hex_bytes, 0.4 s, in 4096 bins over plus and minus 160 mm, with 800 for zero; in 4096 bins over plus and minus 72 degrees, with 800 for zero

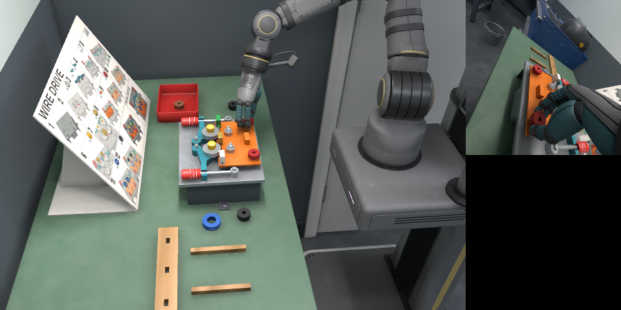R 36 659 882, 0 100 1, -46 1 -89, 18, tips 12 23 104, 21 53 105, 6 54 105. Base. Camera 1583, 0 66 76, 100 0 0

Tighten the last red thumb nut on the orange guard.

8057F57FB806802C9EF77800800800800800800800800800800800800
